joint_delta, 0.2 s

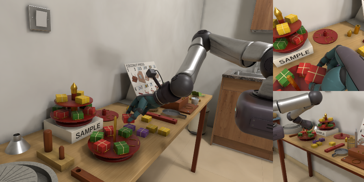R joints 32 80 64 128 29 -79 -11, 506 161 121, 43 48 -76, 75 -67 0, 23, tips 15 19 124, 14 70 125, 7 45 63, -10 42 56, -22 42 51. Torso joints 728. Base. Camera 136 725 395, 50 -83 -25, -84 -53 7

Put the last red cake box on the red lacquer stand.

R370568518494563284620485t500513498i502487497m500500500r500502499l500500500 T499 B500500500
